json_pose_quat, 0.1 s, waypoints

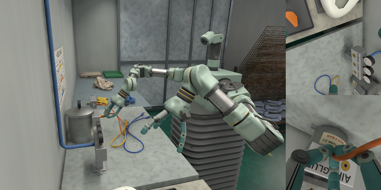R 607 -173 126, 60 1 -80, -1 100 1, 3, tips 0 -8 146, 6 6 146, -10 7 147. L 485 397 273, 50 -4 -86, 82 34 46, 142, tips 0 82 147, 71 -41 147, -71 -41 147. Base. Camera 729 982 608, -28 -92 -29, -96 28 3
{"right": {"position": [0.607, -0.173, 0.126], "rotation": [0.316, -0.004, 0.949, 0.004], "gripper": 0.003, "thumb": [0.000, -0.008, 0.146], "index": [0.006, 0.006, 0.146], "middle": [-0.010, 0.007, 0.147]}, "left": {"position": [0.485, 0.397, 0.273], "rotation": [0.224, 0.559, 0.787, 0.134], "gripper": 0.142, "thumb": [0.000, 0.082, 0.147], "index": [0.071, -0.041, 0.147], "middle": [-0.071, -0.041, 0.147]}, "base": [0.000, 0.000, 0.000]}

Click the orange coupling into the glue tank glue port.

{"right": {"position": [0.616, -0.178, 0.125], "rotation": [0.322, -0.003, 0.947, -0.001], "gripper": 0.052, "thumb": [0.000, 0.028, 0.118], "index": [-0.032, -0.019, 0.102], "middle": [0.033, -0.019, 0.100]}, "left": {"position": [0.488, 0.397, 0.271], "rotation": [0.222, 0.559, 0.787, 0.133]}, "base": [0.000, 0.000, 0.001]}
